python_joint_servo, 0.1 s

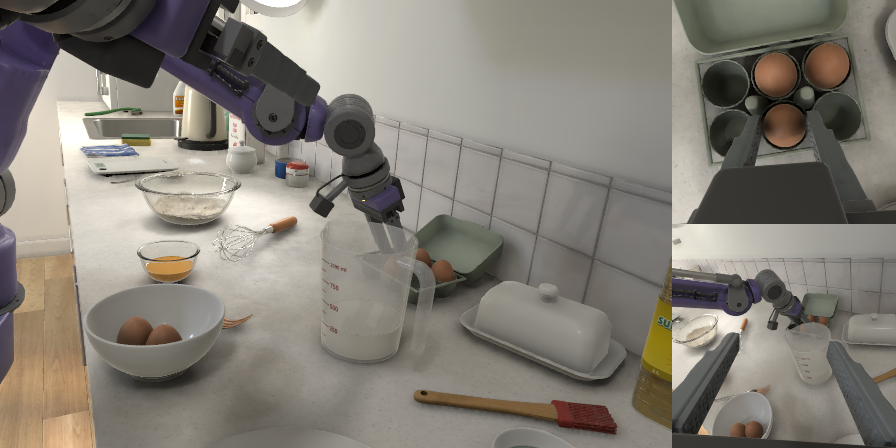R joints 18 6 91 75 96 102, 462 -89 348, 17 95 -27, 91 -25 -33, 80. L joints 11 23 113 -12 60 33, 572 339 49, 35 28 -90, 63 -78 1, 41. Torso joints 300. Camera 579 -457 359, -13 94 -31, 99 15 6
right.servo_j([0.311, 0.099, 1.597, 1.315, 1.672, 1.772])
right.gripper.move(0.080)
left.servo_j([0.186, 0.395, 1.974, -0.217, 1.053, 0.575])
left.gripper.move(0.041)
torso.move(0.300)

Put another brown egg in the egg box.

left.servo_j([0.187, 0.380, 1.947, -0.216, 1.053, 0.574])
